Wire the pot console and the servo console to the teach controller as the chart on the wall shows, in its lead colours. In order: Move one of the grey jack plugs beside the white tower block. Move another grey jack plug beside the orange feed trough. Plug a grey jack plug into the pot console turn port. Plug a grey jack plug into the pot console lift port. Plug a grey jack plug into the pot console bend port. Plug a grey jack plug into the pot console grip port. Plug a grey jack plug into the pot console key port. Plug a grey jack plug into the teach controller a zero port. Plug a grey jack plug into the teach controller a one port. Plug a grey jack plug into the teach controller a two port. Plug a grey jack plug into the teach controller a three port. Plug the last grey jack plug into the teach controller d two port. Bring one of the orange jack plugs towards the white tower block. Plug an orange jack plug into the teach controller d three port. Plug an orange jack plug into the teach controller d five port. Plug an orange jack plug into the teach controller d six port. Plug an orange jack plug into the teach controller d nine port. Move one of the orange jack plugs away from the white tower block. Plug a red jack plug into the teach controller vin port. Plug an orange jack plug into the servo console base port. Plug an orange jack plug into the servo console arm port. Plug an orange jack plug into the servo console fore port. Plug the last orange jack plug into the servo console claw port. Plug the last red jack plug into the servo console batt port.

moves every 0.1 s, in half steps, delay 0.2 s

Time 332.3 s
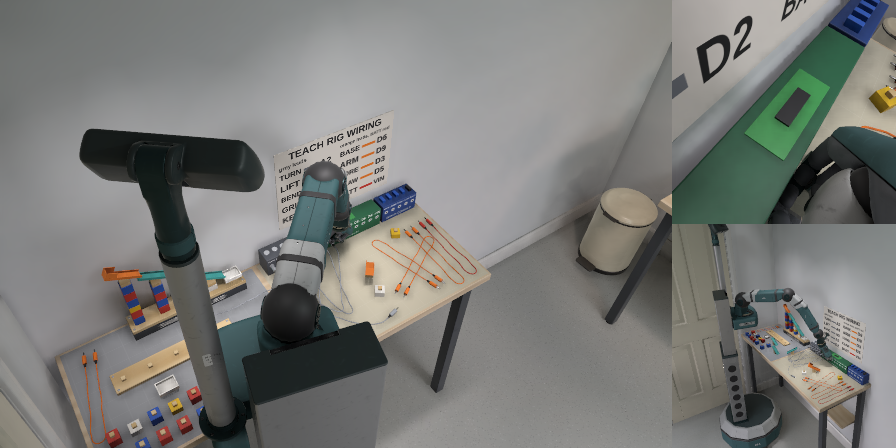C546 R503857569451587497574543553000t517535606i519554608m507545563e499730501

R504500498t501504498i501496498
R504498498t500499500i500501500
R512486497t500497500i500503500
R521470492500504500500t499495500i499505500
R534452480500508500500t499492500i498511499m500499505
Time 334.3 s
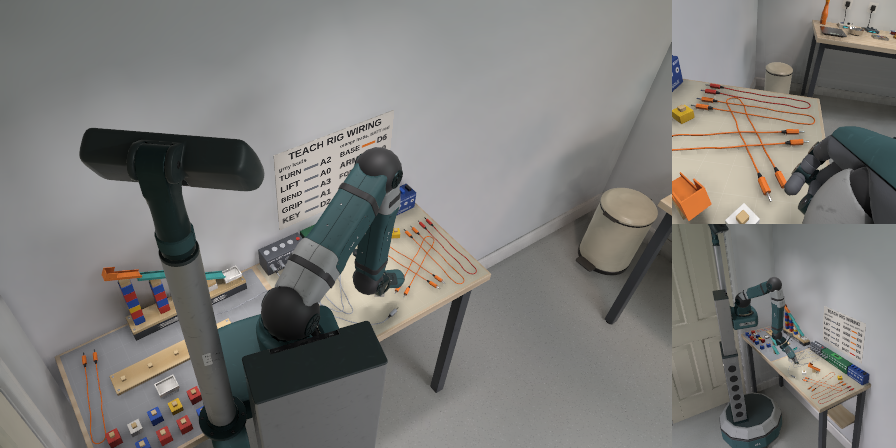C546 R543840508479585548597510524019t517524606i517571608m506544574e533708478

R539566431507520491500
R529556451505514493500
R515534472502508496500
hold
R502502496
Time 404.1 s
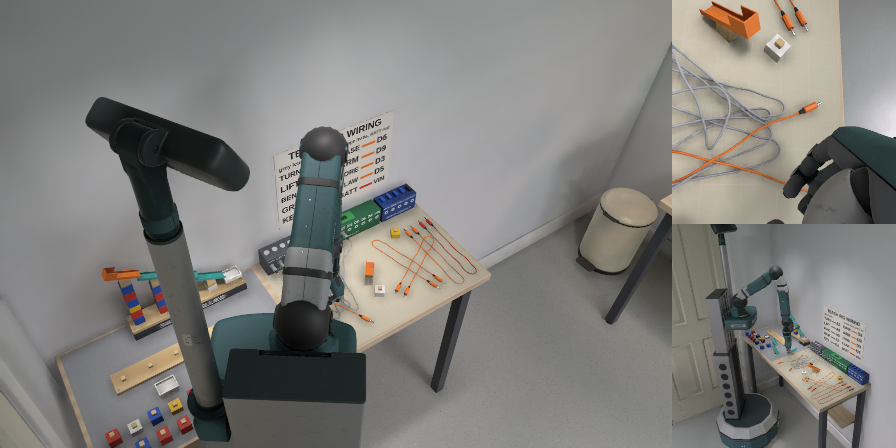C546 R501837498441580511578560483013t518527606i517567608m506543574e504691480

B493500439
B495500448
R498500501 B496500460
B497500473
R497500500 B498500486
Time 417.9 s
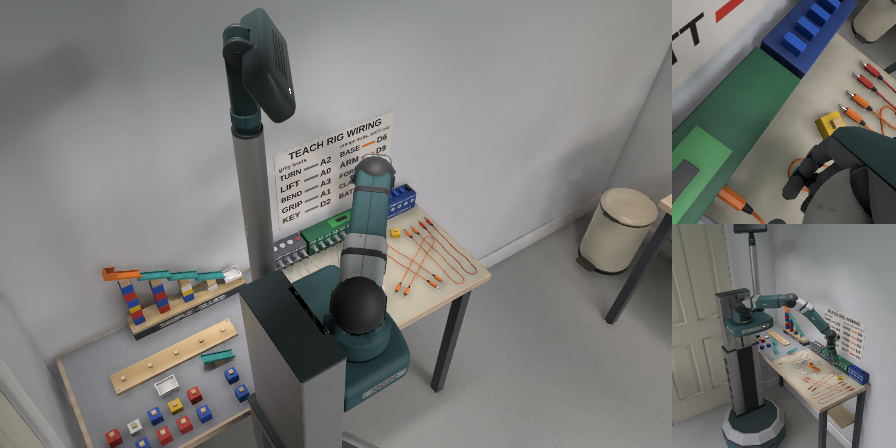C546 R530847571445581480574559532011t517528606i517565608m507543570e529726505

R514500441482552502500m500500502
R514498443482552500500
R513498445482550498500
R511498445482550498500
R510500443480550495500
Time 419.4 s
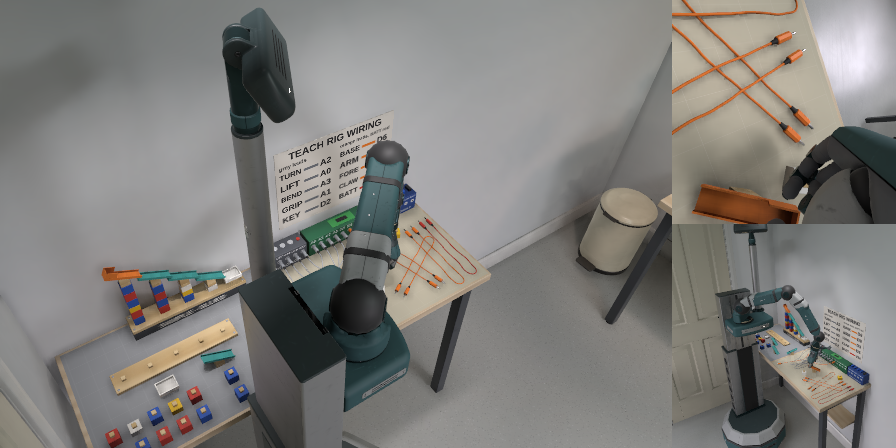C546 R537846542445583511563549440011t517528606i517565608m506543574e534715501

B536500500
B549500499
B557500499
B560500499
B558500499
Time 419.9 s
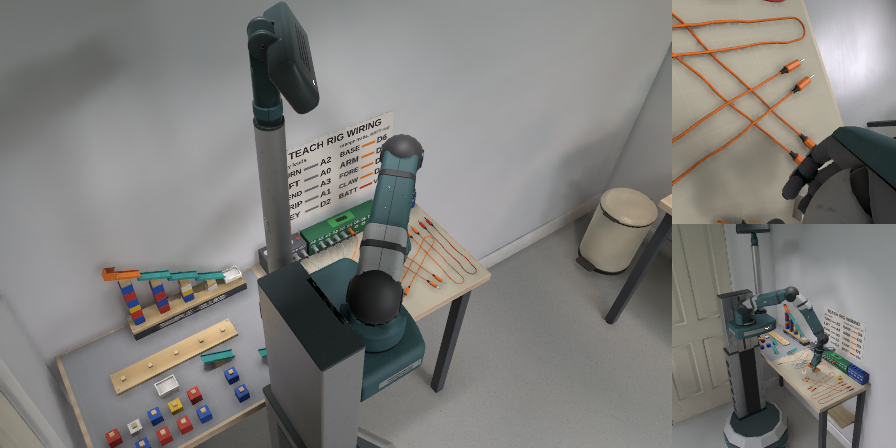C546 R554846553445583511563550440011t517528606i517565608m506543574e551715512

B553500499
B543500499
B530500500
B515500500
hold
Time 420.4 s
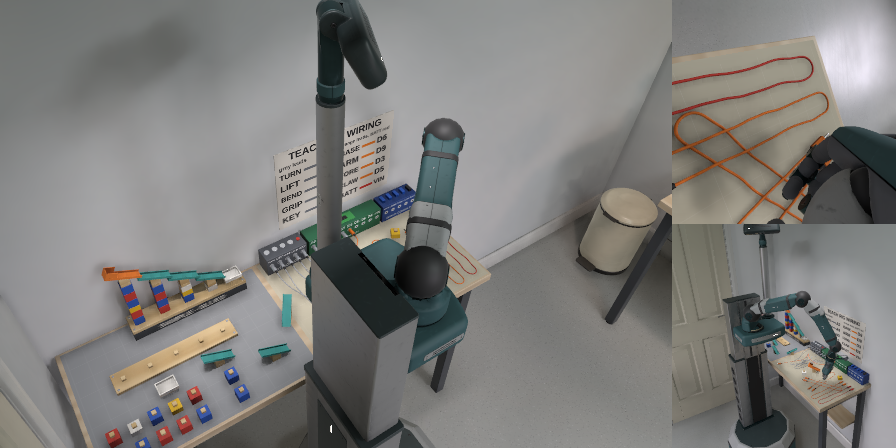C546 R574846566445583511562550440011t517528606i517565608m506543574e572715525

hold
hold
hold
R502500486496510498500
R500498470491522495500
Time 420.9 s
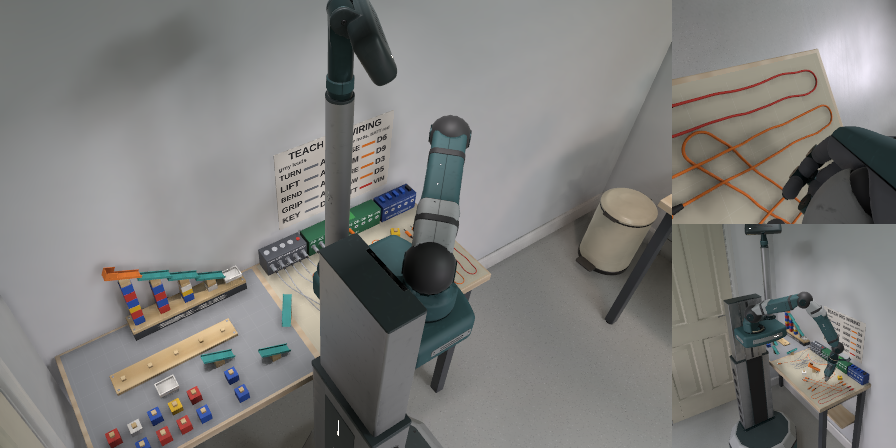C546 R576846567445583511562550440011t517528606i517565608m506543574e573715526

R502498456487532492500
R502500452483540490500
R501498450479544487500
R498498451479544487500i500501500
R498498453480542485500
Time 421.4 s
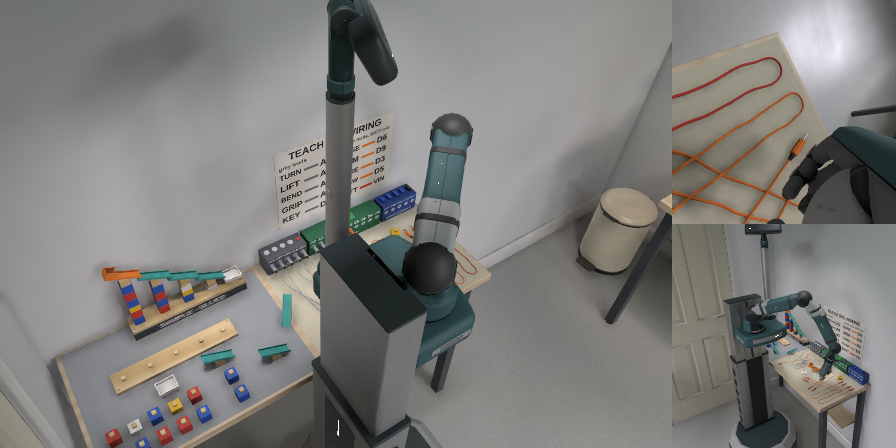C546 R577846556456588515544536418011t517528606i517565608m506543574e573712525

R500500454478542483500
R500504454478542483500
R498508453478540481500t500499500
R498516453478538481500
R500522454478536481500
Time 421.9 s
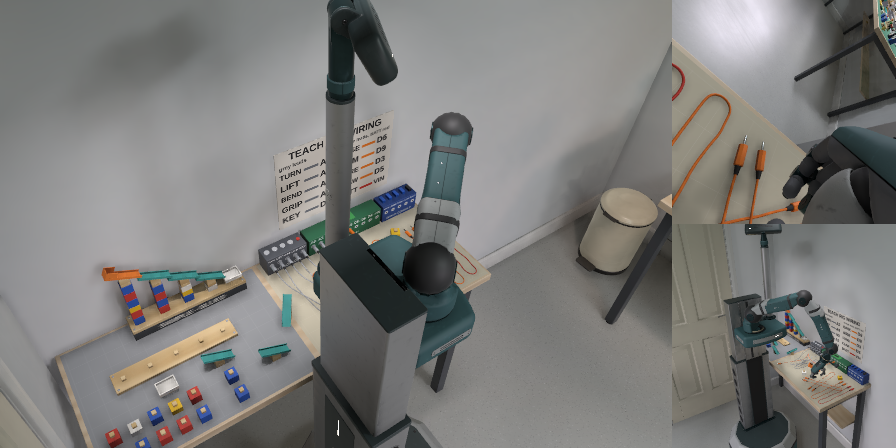C546 R577847544475596511513515402012t517528606i518566608m506543574e573713525

R501532458482532484500
R500534466486524486500
R499524480491512493500
R499508494498504498500
hold
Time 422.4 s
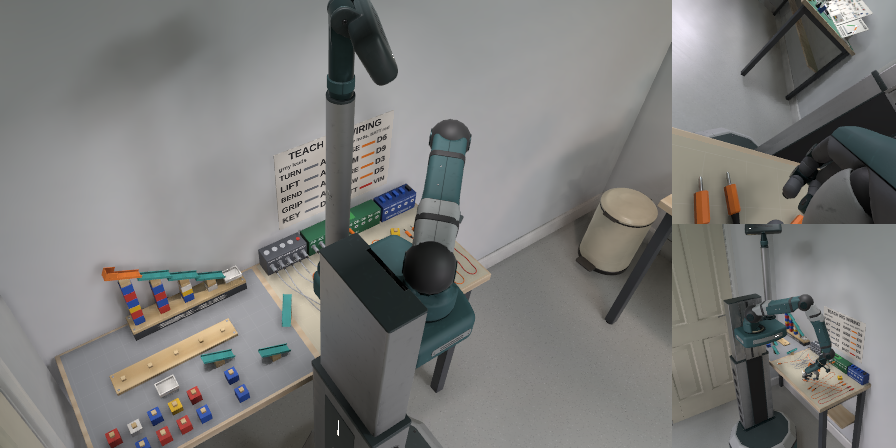C546 R578854534490599501490500400013t517527606i518566608m506543574e574720527

R500498500500500500500
hold
hold
R510526497500502500500
R519550496500506500500
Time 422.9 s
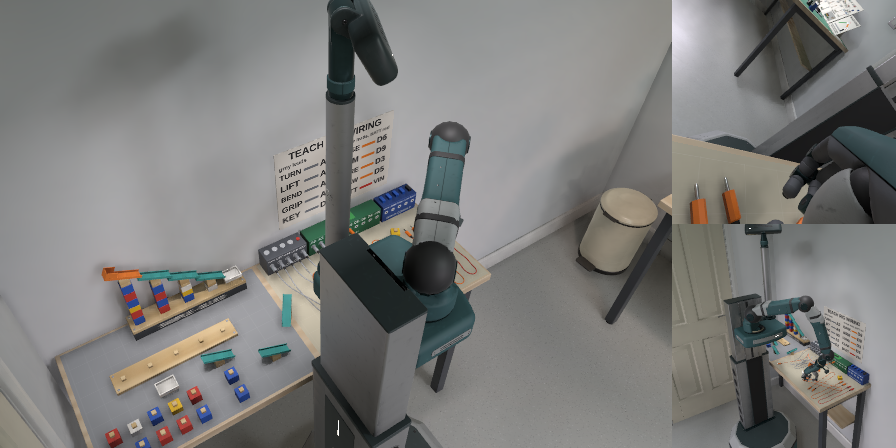C546 R578854534491600501490500401013t517527606i518566608m506543574e574720527

R519554496
R510544499
R506530501502502500500
R508520501t500505500i500495500
R506510501500502500500
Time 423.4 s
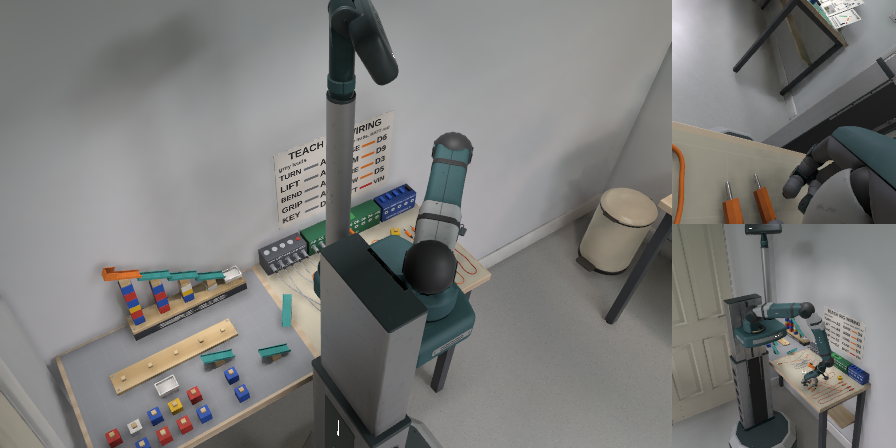C546 R581865533490600501487500401013t517527606i518566608m506543574e577731528

Ri500495500
R496504501i500495500
R494504501t500502500
R496504501500498500500t500502500i500496501
Ri500498501
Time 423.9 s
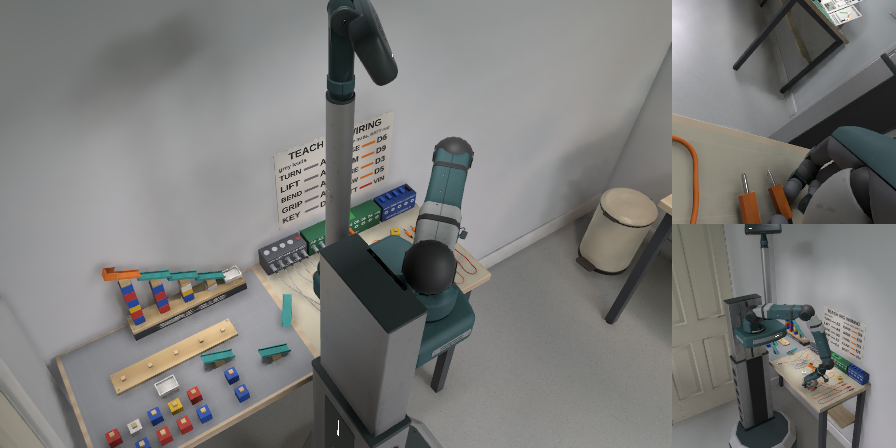C546 R581867533490600501485500401005t517532607i518560607m506543574e577733529

Rt501504497i501495498m500500499
Rt501511494i502489494m500500497
Rt502516491i503485491
R500502500i503487493m500500497
Rt502514493m500500497
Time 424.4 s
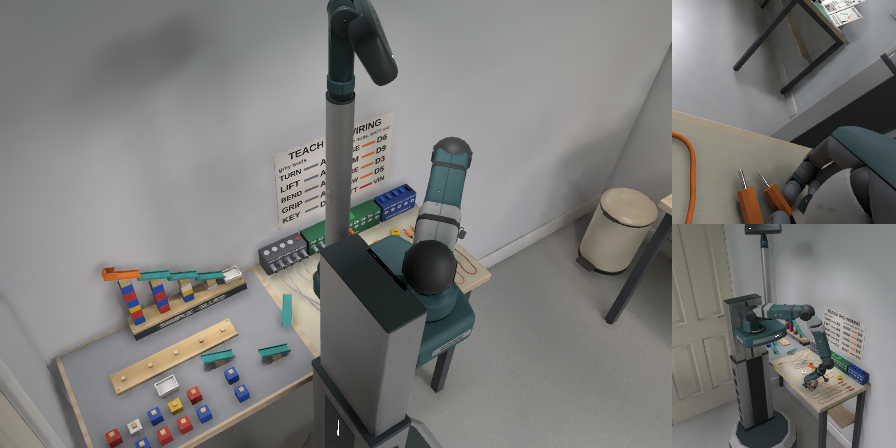C546 R581867534490600501486499401000t517535605i519556606m506543571e577733529

Rm500500497
Rt502514493i503487493m500500497
R500500500i503486493m500500497
R500498500
Rm500500497
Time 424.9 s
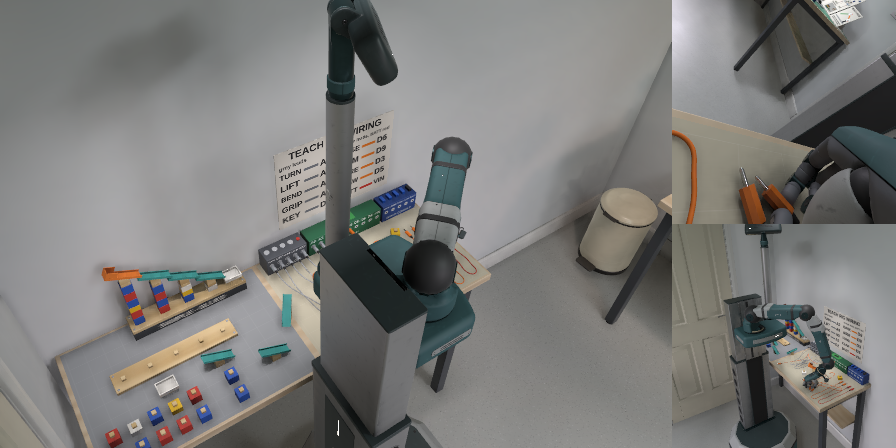C546 R581867534490600501486500401000t517536605i519556606m506543567e577733529

R500498498
hold
R500488500502500500500t503515492i503485491m500501498
R499464504502498500500
R499438508503494504500
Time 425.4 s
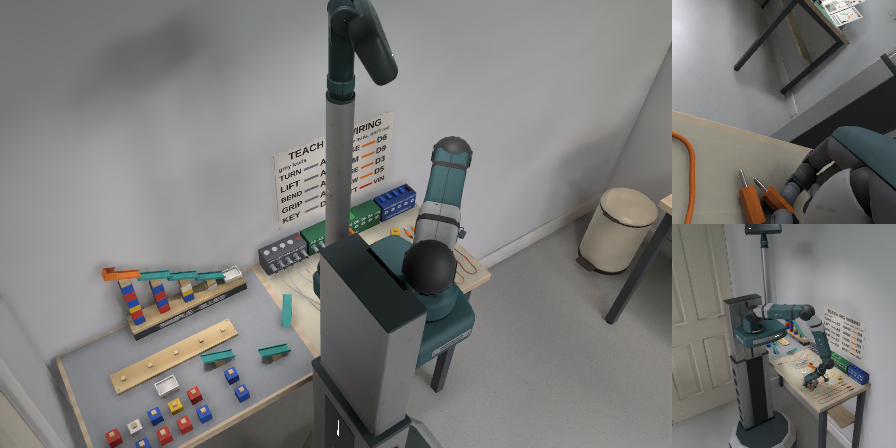C546 R581866533490600501486500401000t517536605i519556607m506544564e577731528

R496418516509484509500
R493412525514474514500
R488422533518464518500
R483438536520458519500
R479456538522456519500
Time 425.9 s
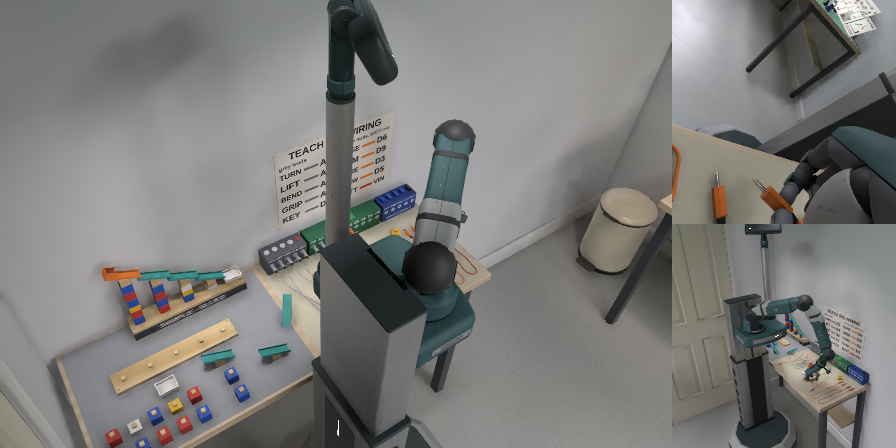C546 R580848538482598508500508400000t517536605i519556607m506544563e575712524

R475472537522454519500
R475484535520454517500
R473488535520454517500
R473490535520452515500
R475490537520452515500
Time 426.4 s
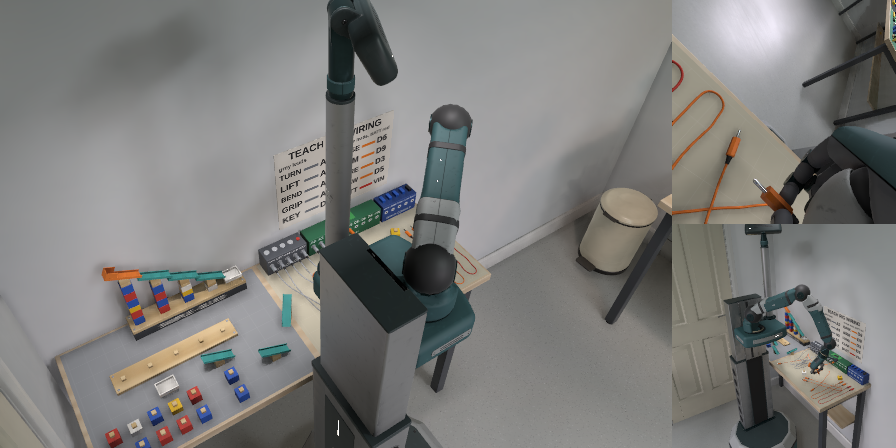C546 R572839548462591514537529412000t517536605i519556607m506544563e570704522

R475490537519452513500
R473492537519452513500
R471494537519452511500
R467496534519452509500
R466502532517450508500
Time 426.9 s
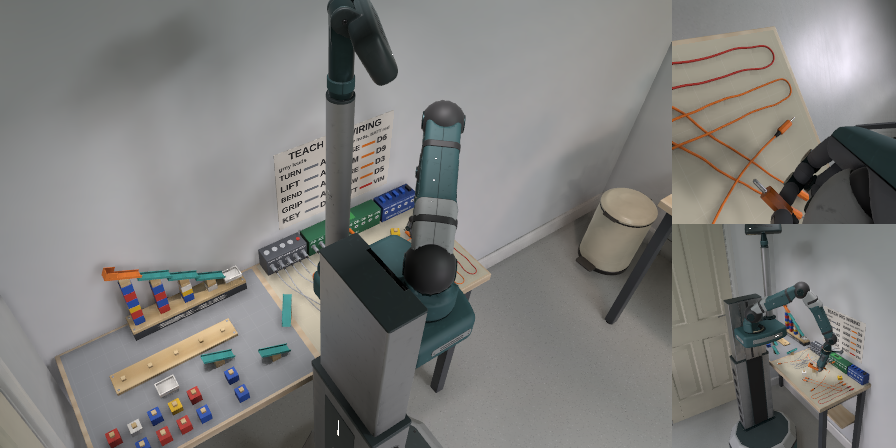C546 R564836558446584508565548442000t517536605i519556607m506544563e565702522

R462506529517450508500
R458514529517450506500
R454520526515450506500
R451528522516450504500
R445534519516450504500
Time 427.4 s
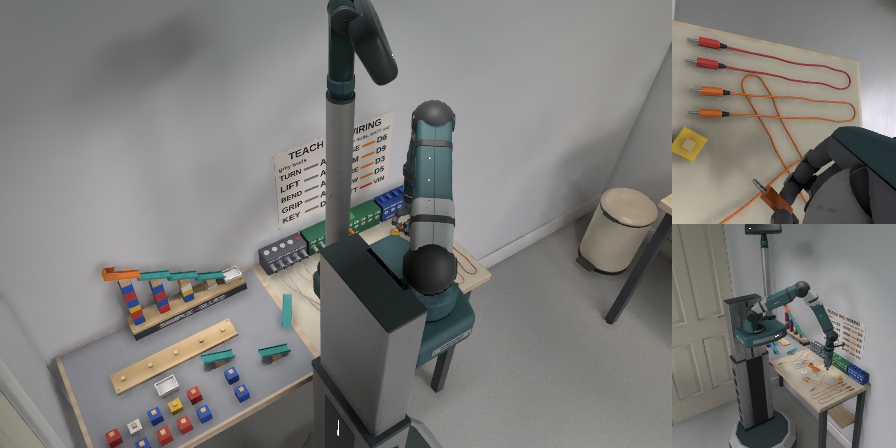C546 R552839566439579492579560488000t517536605i519556607m506544563e559704523

R444538515514450504500
R443540517514452502500
R443542521514454502500
R445546523512460502500
R454546528508472501500
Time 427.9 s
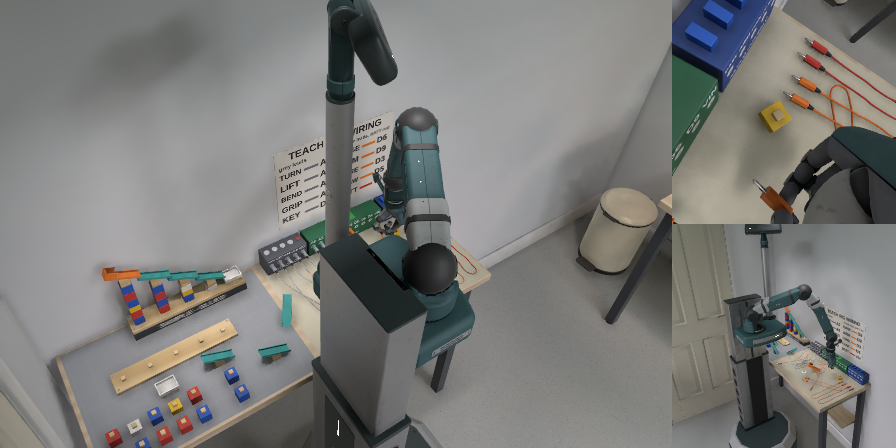C546 R539848570444579477575561527000t517536605i519556607m506544563e550713527

R468540528506486501500
R484522516504494501500
hold
hold
R502500500
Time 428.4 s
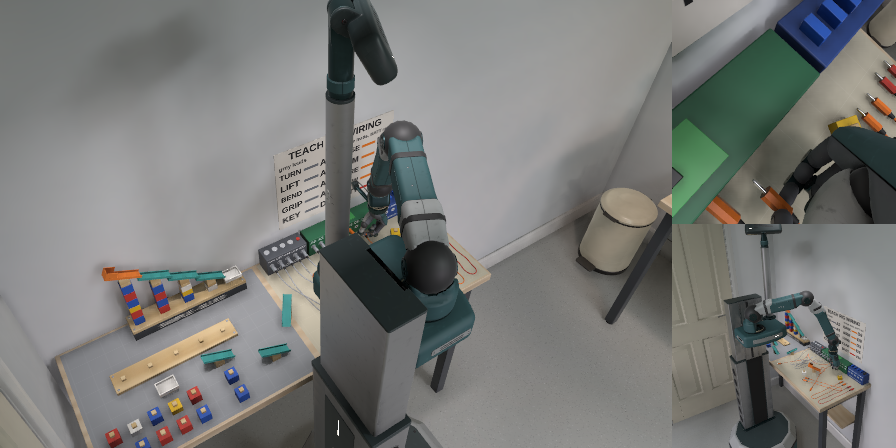C546 R531857575449581471568559544000t517536605i519556607m506544563e545722529

hold
R500502502
R495506505500496500500
R491510511502492500500
R490508515
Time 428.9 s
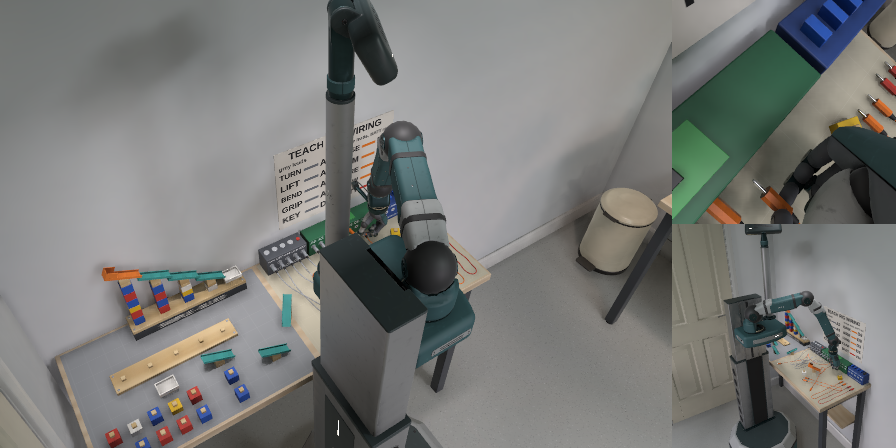C546 R530857576449581471567559545000t517536605i519556607m506544563e545723529

R492504515502496500500
R492498513
R492498511500498500500
hold
R498498504
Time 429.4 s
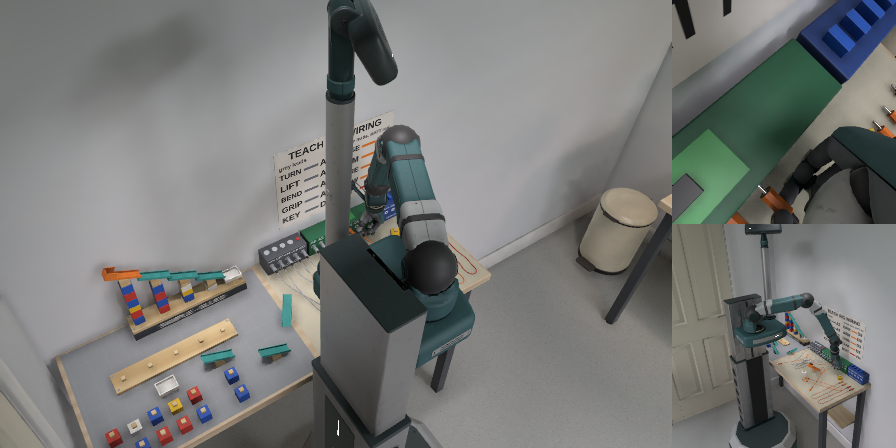C546 R528858579450581470566559548000t516536605i519556607m506544563e544725530

hold
R498498502
hold
R496498503
R493496509500502500500
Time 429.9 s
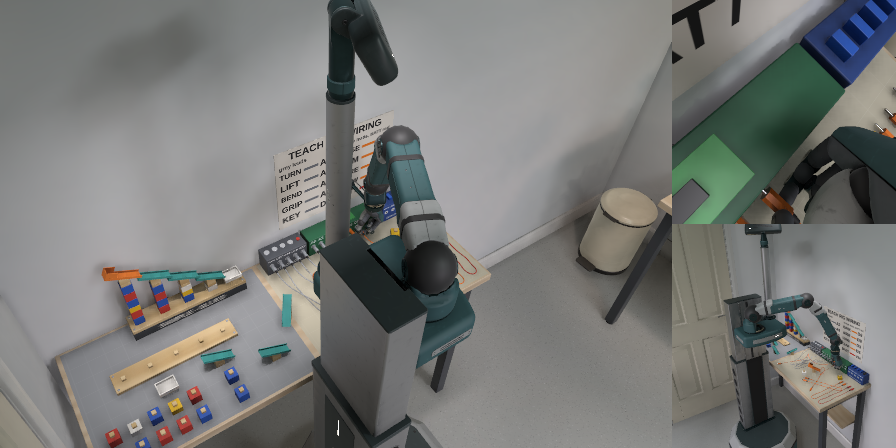C546 R528858579450581469566559548000t516536605i519556607m506544563e544725530

R490494515
R490496517
R488496517
R490498515
R493498511
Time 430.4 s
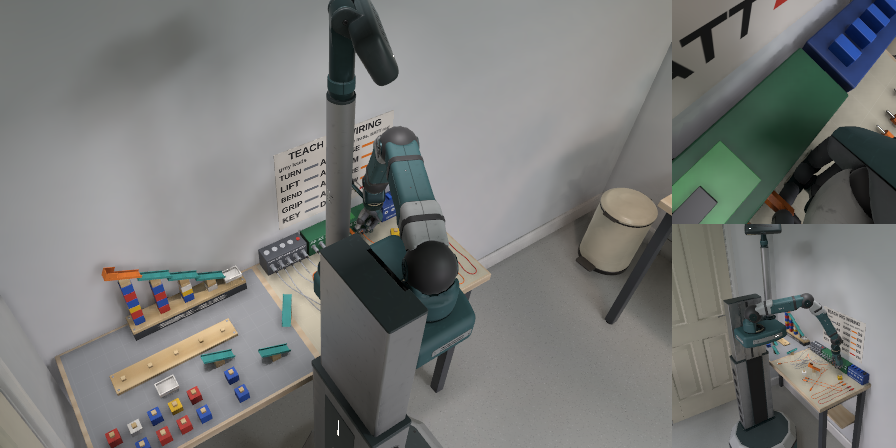C546 R527858581449581470566559546000t516536605i519556608m506544563e543727530

hold
hold
R498498502502500500500
R502498496t504511494i502488493
R502500498500500500500t501504498i501496498
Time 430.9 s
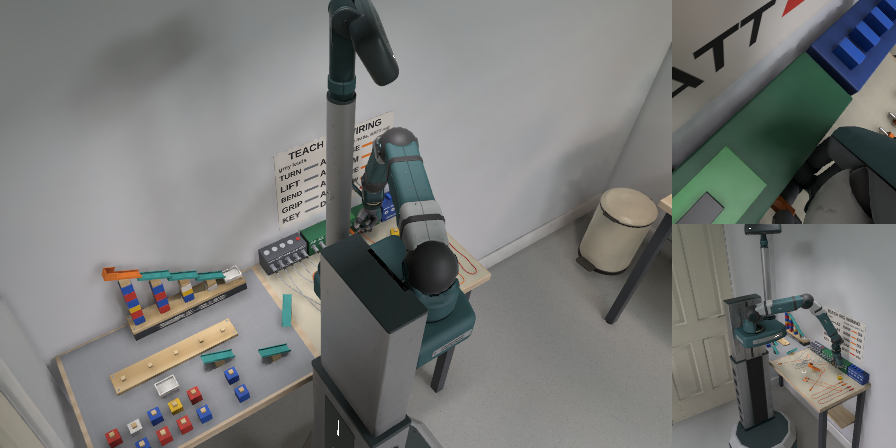C546 R527858581449581470566559546000t516536605i519556608m506544563e543726530

R502496500t499499500i500501500
R510484501500502500500t498497501i499503500
R522470501500504500500t499495501i499504499
R541454493502506500500t500493500i498509499m500499505
R558448487504502501500t502495500i499507500m500498507
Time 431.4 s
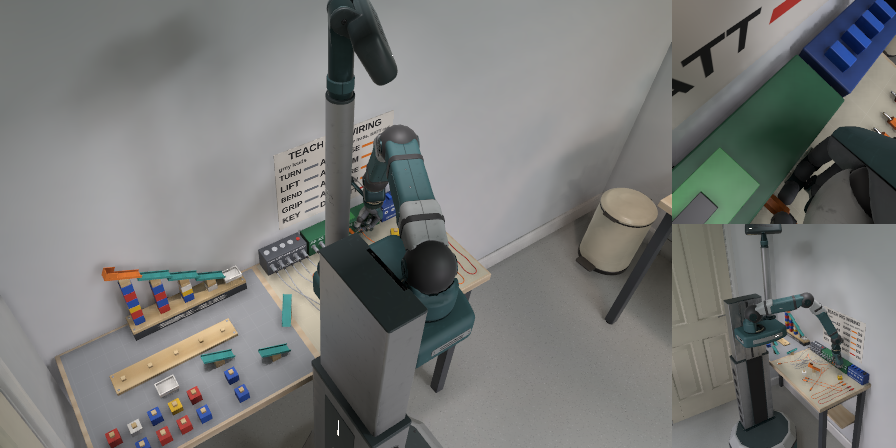C546 R530853581449581471567559545005t515532606i519560607m506544563e545723529

R568462493512488500500t502496500i499505500m500499509
R570482503523472497500i499503500m500500506
R567494511527460493500m500501504
R561496512530456490500t500498500i500502500m500501502
R557498511530456486500
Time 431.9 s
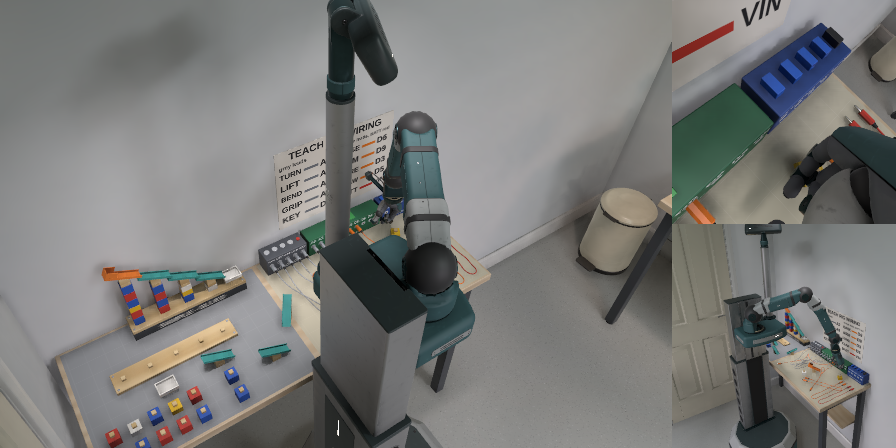C546 R546847581455586475560549563013t517527606i517568608m506543573e555713527

R555500509529458482500t500497500i500502500m500500501
R555502509527458479500
R555504509527458475500t500498500i500502500
R557512509528460473500
R559520510526464471500t500499500i500501500
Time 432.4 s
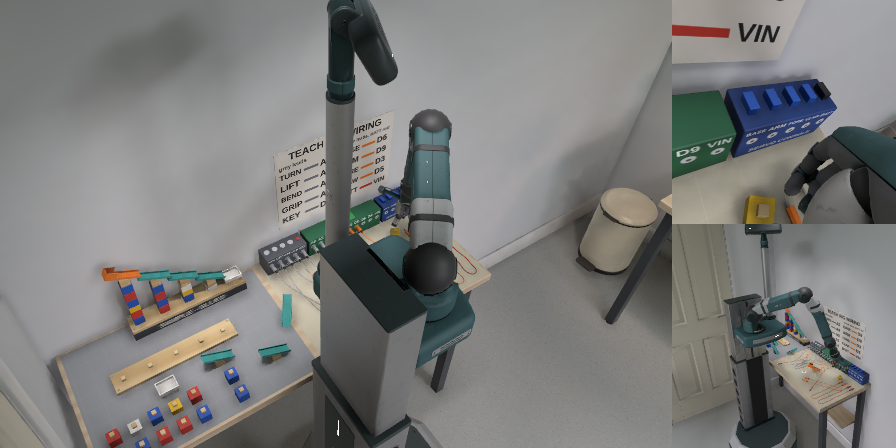C546 R561847584479597486534521591018t517524606i517570608m506543574e562711526

R554530507520470472500
R544534506515478478500
R528524504510490487500
hold
hold
